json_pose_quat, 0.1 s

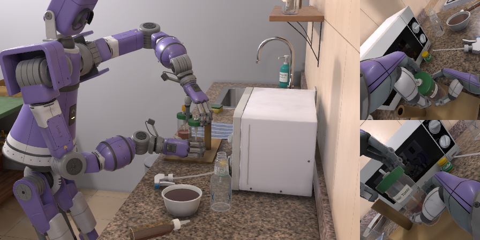R 473 159 60, 59 78 -21, 80 -60 1, 47, tips 16 12 124, 21 73 125, 4 75 125, -13 77 122. L 465 157 156, -1 1 -100, -78 63 1, 71, tips 15 -3 125, 21 -90 125, 4 -90 125, -12 -91 122. Base. Camera 763 -1443 646, -21 93 -29, 98 21 -1
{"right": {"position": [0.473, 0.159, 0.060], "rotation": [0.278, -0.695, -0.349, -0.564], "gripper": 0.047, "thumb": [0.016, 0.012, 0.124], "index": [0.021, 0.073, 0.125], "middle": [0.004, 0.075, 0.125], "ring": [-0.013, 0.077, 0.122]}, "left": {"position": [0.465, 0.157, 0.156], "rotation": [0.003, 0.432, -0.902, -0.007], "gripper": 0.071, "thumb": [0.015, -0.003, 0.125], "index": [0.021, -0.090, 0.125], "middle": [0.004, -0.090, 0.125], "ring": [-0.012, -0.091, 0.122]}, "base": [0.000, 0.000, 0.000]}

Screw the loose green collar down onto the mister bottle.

{"right": {"gripper": 0.032, "thumb": [0.017, 0.041, 0.119], "index": [0.021, 0.059, 0.122], "middle": [0.004, 0.066, 0.123], "ring": [-0.013, 0.073, 0.121]}, "left": {"position": [0.467, 0.156, 0.155], "rotation": [0.004, 0.571, -0.821, -0.006], "gripper": 0.072, "index": [0.021, -0.089, 0.125]}}
